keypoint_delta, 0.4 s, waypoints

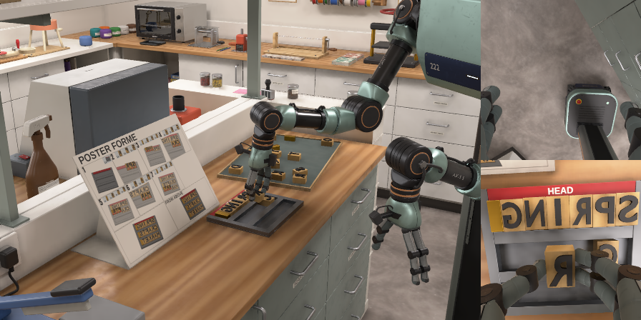R 45 695 1546, -11 99 5, 49 0 87, 25, tips 0 -22 145, 12 21 147, -12 20 147. L 338 654 1107, 0 100 0, -41 0 91, 126, tips 0 75 145, 12 -74 147, -12 -74 147. Base. Camera 760, 0 36 93, 100 0 0

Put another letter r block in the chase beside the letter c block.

R500503501507501514493500489t500509497i500493498m500493498 L500500500 B500500500
